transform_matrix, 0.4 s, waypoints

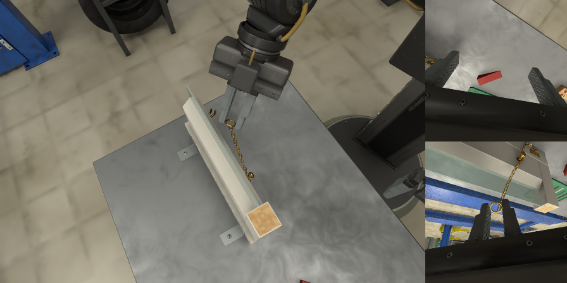R 547 -283 267, 55 9 -83, -36 92 -15, 19. L 455 38 228, 0 0 -100, 0 100 0, 110. Camera 687 -121 691, -19 -34 -92, -71 69 -11
right matrix: -0.753 -0.363 0.548 0.547 -0.381 0.920 0.085 -0.283 -0.536 -0.145 -0.832 0.267; gripper: 0.019
left matrix: -1.000 0.000 0.000 0.455 0.000 1.000 0.000 0.038 0.000 0.000 -1.000 0.228; gripper: 0.110

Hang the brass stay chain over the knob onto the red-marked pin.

right matrix: -0.786 -0.200 0.584 0.521 -0.314 0.944 -0.100 -0.353 -0.532 -0.262 -0.805 0.208; gripper: 0.015
left matrix: -1.000 -0.001 0.000 0.456 -0.001 1.000 0.000 0.039 0.000 0.000 -1.000 0.228
